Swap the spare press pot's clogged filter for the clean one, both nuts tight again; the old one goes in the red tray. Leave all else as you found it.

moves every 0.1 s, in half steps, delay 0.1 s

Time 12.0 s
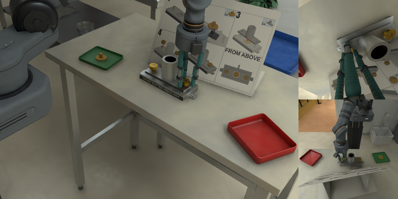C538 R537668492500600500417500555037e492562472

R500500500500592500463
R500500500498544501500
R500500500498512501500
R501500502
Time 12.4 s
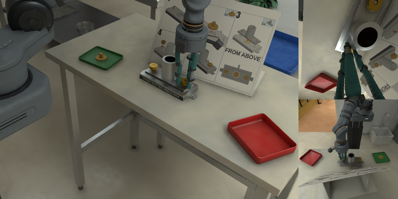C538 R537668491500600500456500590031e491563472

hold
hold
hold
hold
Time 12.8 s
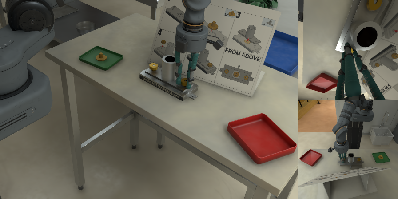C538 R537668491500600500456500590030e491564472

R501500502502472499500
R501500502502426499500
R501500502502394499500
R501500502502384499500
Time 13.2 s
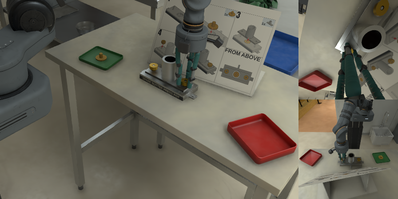C538 R537668491500600500427500569029e492562472

R501500502500382500500
R501500502501382502500
R501500502501380502500
R501500502501382502500
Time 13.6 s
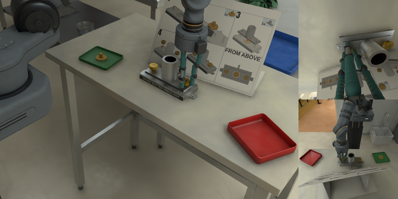C538 R537668491500600500401500488029e493560472

R501500502501382502500
R500500500501382502500
R500500500501380502500
R500500500501382502500
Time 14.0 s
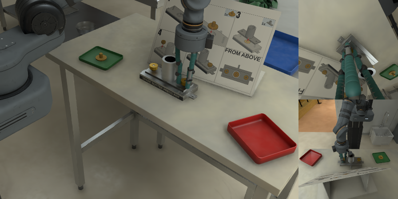C538 R537668492501600500447500415029e495557471

R500500500501382502500
R500500500501382502500
R500500500499382503500
R500500500499382503500
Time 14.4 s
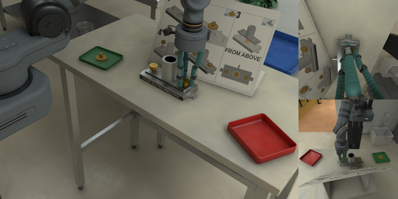C538 R537668492501600500532500405029e497556470

R500500500499382503500
R500500500498382501500
R500500500498382501500
R500500500498382501500
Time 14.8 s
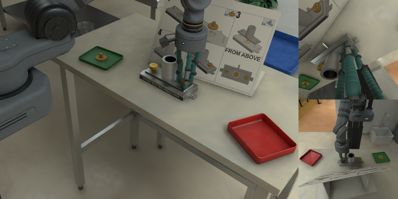C538 R537668492501600500594500465029e499554469

R500500500498382501500
R500500500498380501500
R500500500498380501500
R500500500498382501500
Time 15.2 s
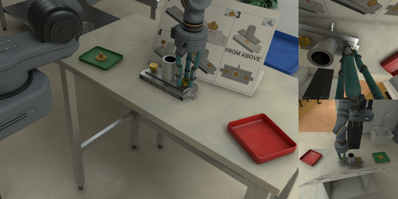C538 R537668492500600501586499551029e501554467

R500500500500382500500
R500500500500382500500
R500500500500408500500
R500500500500456500500
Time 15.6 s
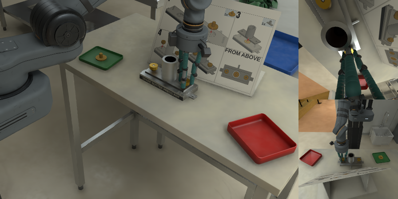C538 R537668492500600500518500598029e502554466

hold
hold
R500500500500500500510
R500500500500500500507
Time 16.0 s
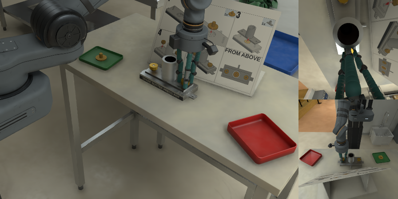C538 R537668492500600500507500600029e502554466

hold
hold
R499500498500508500500
R499500498500550500500
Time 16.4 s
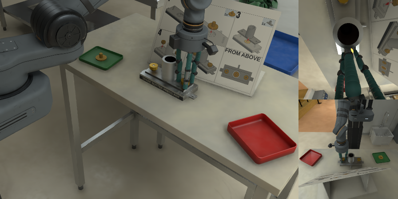C538 R537668492500600500507500600037e501554466

R500500500500594500500
R501500502500614500500
R501500502498618501500
R500500500498618501500e488502513
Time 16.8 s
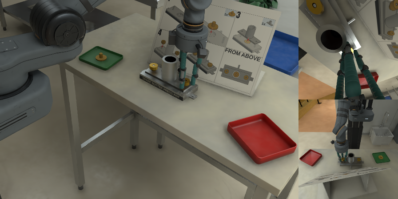C538 R537668492500600500569500573037e501554467

R500500500499618498500
R498500501499620498500
R500500500500618500500
R502500499500618500500
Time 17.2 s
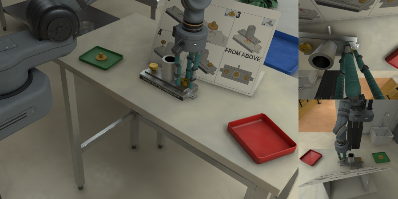C538 R537668492500600500600500493037e499555469

R500500500500618500500
R499500503500618500500
R500500500500618500500
R500500500498618501500
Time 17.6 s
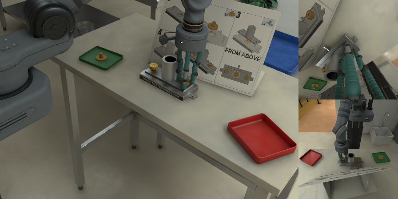C538 R537668492500600501558500418037e497556470

R500500500498618501500
R501500502499618498500
R500500500499618498500
R500500500499618498500
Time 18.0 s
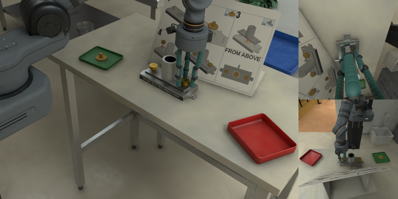C538 R537668492500600500473500404037e496557471

R500500500500618500500
R501500502500618500500
R500500500500620500500
R500500500497618499500
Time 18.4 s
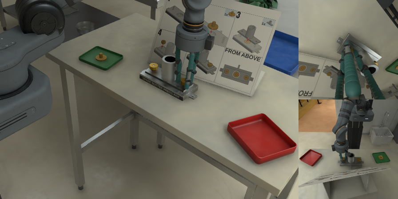C538 R537668492500600501408500460037e494559471

R500500500498616501500
R501500502500618500500
R500500500499620498500
R500500500499618498500
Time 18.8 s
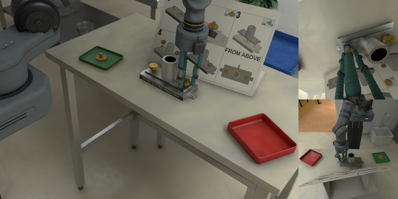C538 R537668492500600500411500546037e492561472

R500500500500610500463
R500500500498568501500
R500500500498524501500
hold
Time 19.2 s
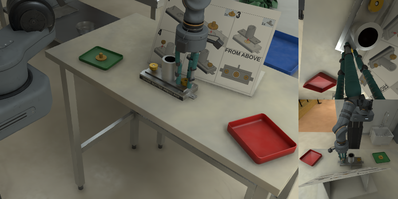C538 R537668491500600500456500590031e491563472

R501500502
hold
hold
hold
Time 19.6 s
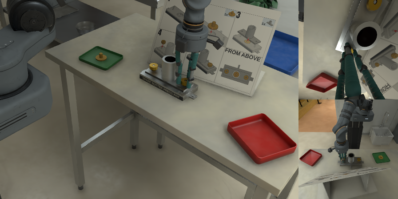C538 R537668491500600500456500590030e491563472

R501500502500492500500
R501500502502450499500
R501500502502406499500
R501500502500386500500
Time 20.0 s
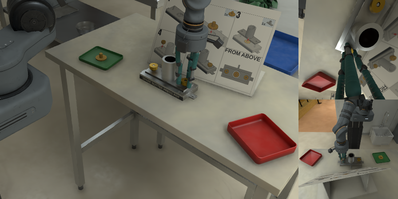C538 R537668491500600500435500576029e492562472

R501500502500382500500
R501500502502382499500
R501500502501382502500e506496498
R501500502501382502500
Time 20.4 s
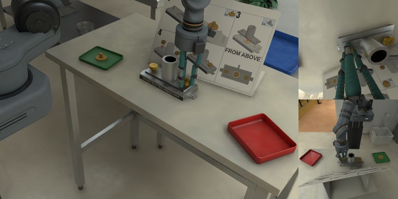C538 R537668492500600500400500499029e493560472

R500500500502382499500
R500500500500380500500
R500500500501382502500
R500500500501382502500
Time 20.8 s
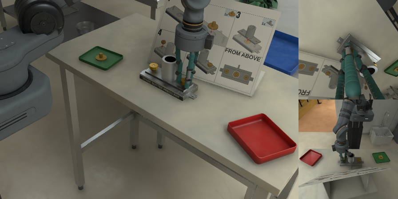C538 R537667492501600500438500421029e495558471

R500500500501382502500
R500500500501382502500
R500500500501382502500
R500500500501380502500
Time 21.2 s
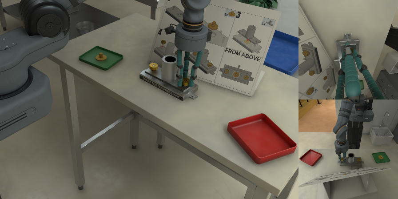C538 R537667492501600500521500402029e497556470

R500500500499382503500
R500500500498382501500
R500500500500382500500
R500500500499380503500
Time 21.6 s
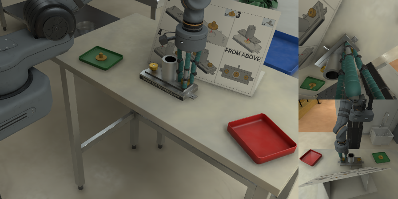C538 R537667492501600500589500455029e498554469

R500500500498382501500
R500500500500384500500
R500500500500382500500
R500500500500382500500
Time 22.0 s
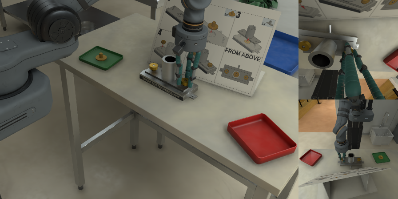C538 R537667492500600500592500540029e500554467

R500500500500380500500
R500500500500382500500
R499500498500390500500
R499500498500432500500
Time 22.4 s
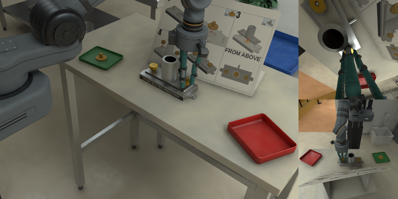C538 R537667492500600500527500596029e501554466

R499500498500476500500
R500500500500496500500
hold
hold
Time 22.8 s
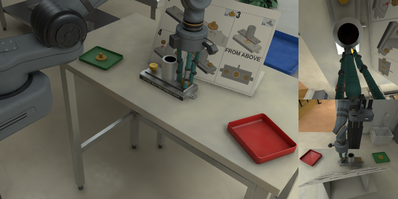C538 R537667492500600500507500600029e501554466

R499500498500500500510
R499500498500500500508
hold
hold
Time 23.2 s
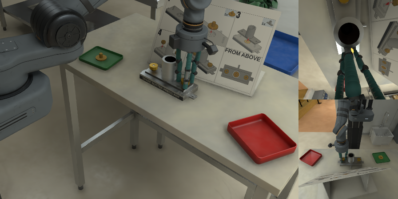C538 R537667491500600500507500600038e501554465

R501500502500508500500
R501500502500550500500
R500500500500594500500
R500500500500614500500
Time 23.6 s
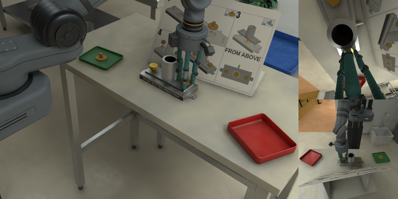C538 R537667492500600500541500591038e501554466

R500500500500618500500
R500500500498618501500
R500500500498618501500
R500500500500618500500
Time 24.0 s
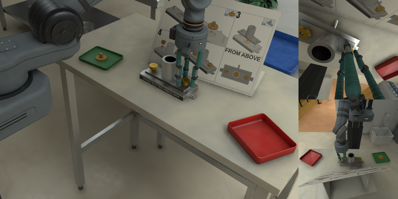C538 R537667492500600500597500526038e500554468

R501500502499618498500e487502511
R500500500499618498500
R498500501500618500500
R500502500500618500500
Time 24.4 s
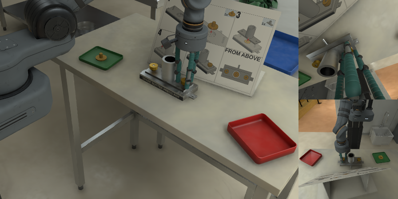C538 R537667492500600500581500441038e498555469

R502500499500618500500
R500500500500618500500
R501500502499618498500
R501500502499618498500
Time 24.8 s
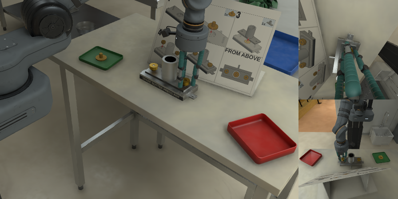C538 R537667492500600500506500400038e497556470

R500500500500618500500
R500500500500620500500
R500500500500618500500
R500500500498618501500
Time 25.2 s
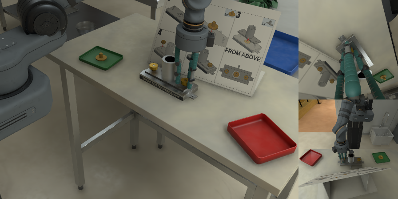C538 R537667492500600501426500433038e495558471

R500500500498618501500
R501500502499618498500
R498500501499618498500
R500500500499618498500e487514505
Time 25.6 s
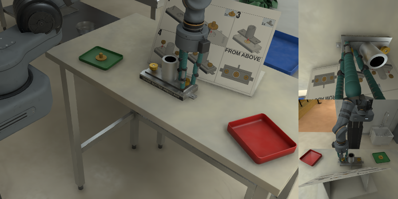C538 R537667492500600500401500515038e493560472

R500500500500618500500
R501500502500616500500
R500500500498608501462
R500500500498568501500
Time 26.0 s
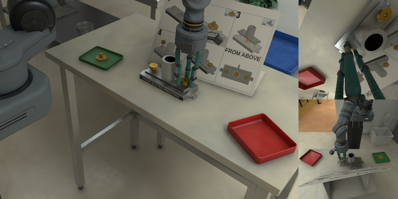C538 R537667492500600500446500584037e491563472

R500500500500524500500
hold
R501500502
hold
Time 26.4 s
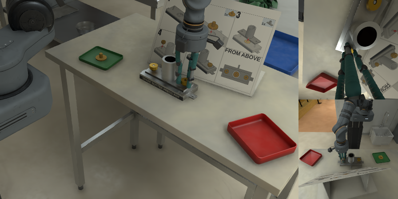C538 R537667491500600500456500590030e491563472

hold
hold
R501500502500492500500
R501500502500452500500
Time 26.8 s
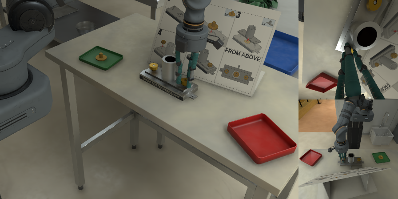C538 R537667491500600500454500589029e491563472

R501500502500406500500
R501500502500384500500
R501500502500382500500
R501500502502382499500
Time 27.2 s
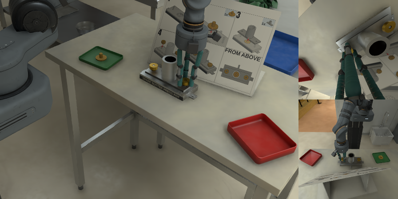C538 R537667491500600500405500531029e493561472

R501500502502382499500
R501500502500380500500
R501500502500380500500
R501500502501382502500
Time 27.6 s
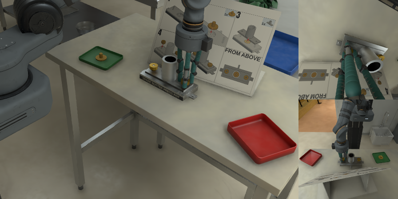C538 R537667492501600500416500446029e494558471

R500500500501382502500
R500500500501382502500
R500500500501382502500
R500500500501382502500
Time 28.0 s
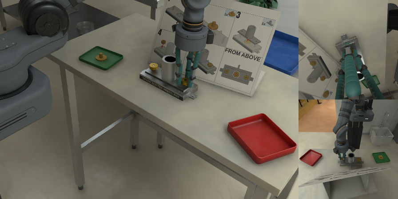C538 R537667492501600500489500401029e496556471

R500500500501382502500
R500500500501382502500
R500500500501382502500
R500500500499382503500
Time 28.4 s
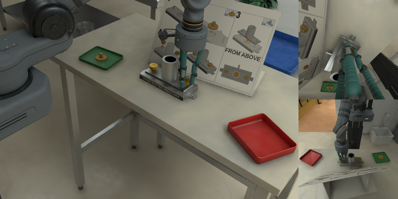C538 R537667492501600500570500428029e498555469

R500500500499382503500
R500500500500382500500
R500500500500382500500
R500500500498382501500
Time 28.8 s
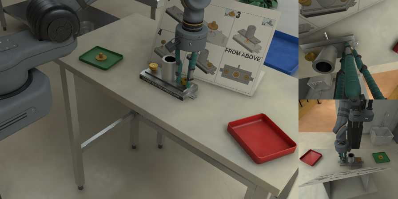C538 R537667492500600500600499509029e499554468

R500500500498382501500
R500500500500384500500
R500500500500380500500
R500500500498380501500
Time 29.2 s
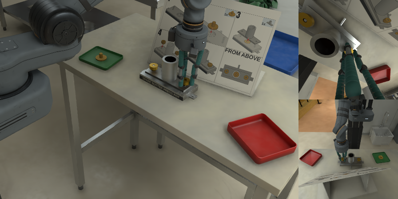C538 R537667492500600500557499582029e501554466

R500500500500390500500
R500500500500432500500
R500500500498474501500
hold
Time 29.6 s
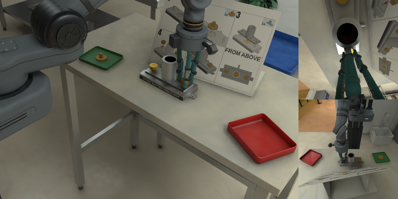C538 R537667492500600500507500600029e501554465

R500500500500500500500
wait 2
R500500500500500500510
R500500500500500500508
hold
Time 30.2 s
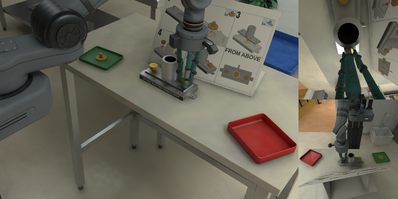C538 R537667492500600500506500600031e501554465

hold
R499500498500508500500
R500500500500550500500
R500500500500592500500
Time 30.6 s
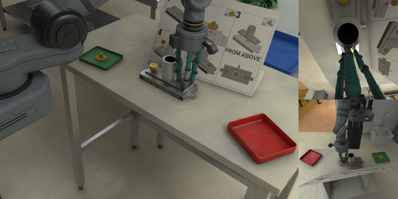C538 R537667492500600500513500599038e501554466

R500500500500612500500e490502514
R500500500498616501500
R499500503498616501500
R500500500499616498500
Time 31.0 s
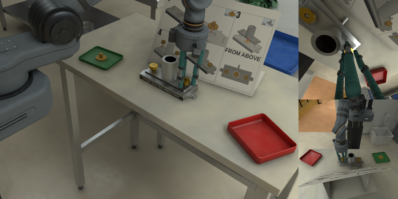C538 R537667492500600500582500557038e500554468

R501500497499616498500
R500500500500616500500
R499500503500616500500
R499500503500616500500
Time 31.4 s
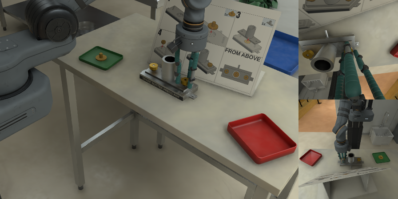C538 R537667492500600500596500474038e498555469

R500500500500616500500
R502500499500608500462
R500500500500568500500
R500500500
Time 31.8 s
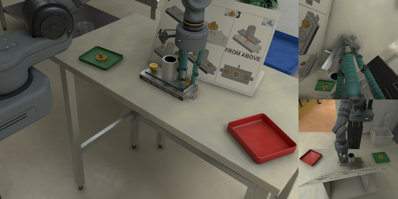C538 R537667492500600500548500412036e497556470

hold
hold
hold
hold
